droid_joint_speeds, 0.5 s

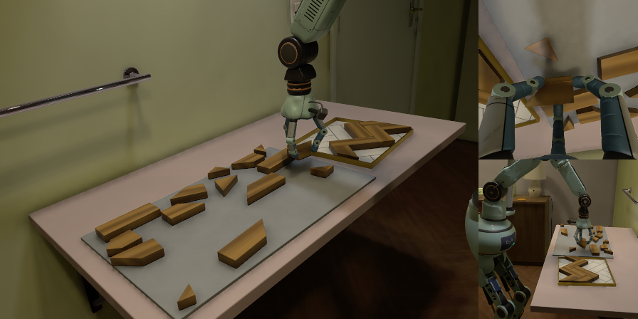R joints -20 40 99 -5 34 -41, 466 180 71, 0 0 -100, 42 91 0, 50, tips 0 -33 146, 29 17 146, -29 17 146. Torso joints 268. Base. Camera -378 674 478, 86 -32 -40, -39 -92 -9

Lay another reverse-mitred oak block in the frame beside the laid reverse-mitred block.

[0.16, 0.05, -0.13, 0.04, 0.08, 1.09, 0.75, 0.000, 0.000, 0.000, 0.000, 0.000, 0.000, -0.002, -0.003, 0.000, 0.000, 0.000, 0.000, 0.000]
